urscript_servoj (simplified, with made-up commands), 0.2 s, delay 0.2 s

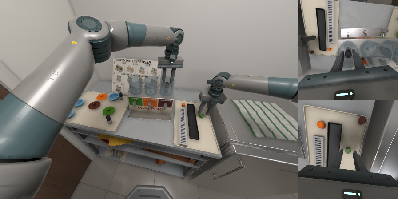R joints 99 54 -111 101 -88 76 -124, 599 -355 50, 0 0 -100, -16 -99 0, 41. L joints 112 -3 -109 62 -61 83 63, 671 -92 226, 0 0 -100, -6 100 0, 34. Torso joints 629. Base. Head 2 42. Camera 140 1 581, 74 3 -67, 4 -100 0
right: servoj([1.7191, 0.9398, -1.9299, 1.7707, -1.5352, 1.3191, -2.1649])
right: rq_move(174)
left: servoj([1.9481, -0.0524, -1.9076, 1.0821, -1.0731, 1.4495, 1.1031])
left: rq_move(188)
set_torso([0.629])
set_base([0.000, 0.000, 0.0000])
set_head([0.0359, 0.7341])

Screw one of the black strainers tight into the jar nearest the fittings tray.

right: servoj([1.7174, 0.9393, -1.9304, 1.7702, -1.5364, 1.3175, -2.1648])
left: servoj([2.0126, -0.0837, -2.0449, 1.0770, -0.9361, 1.3769, 2.0028])
set_torso([0.630])
